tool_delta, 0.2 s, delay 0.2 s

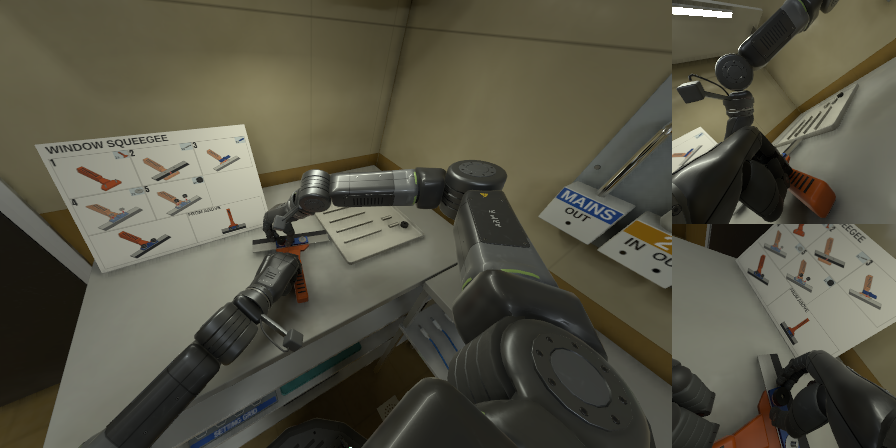R -119 467 440, 1 100 0, -87 1 49, 31, tips 15 24 124, 24 70 126, 7 70 125, -9 39 64, -21 39 58. L -59 470 335, 22 78 58, -27 62 -73, 0, tips 21 -44 80, 17 -49 125, 6 -44 74, -10 -40 66, -22 -39 60. Base. Head -39 36. Camera 1302, 5 67 74, 100 -8 0

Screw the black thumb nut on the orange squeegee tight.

R499501500499501471473t500510500i500488500m500490500r499501502l500500501 L498509512497500499500t501501500i502513495m500500501r500500500l500500500 B500500500
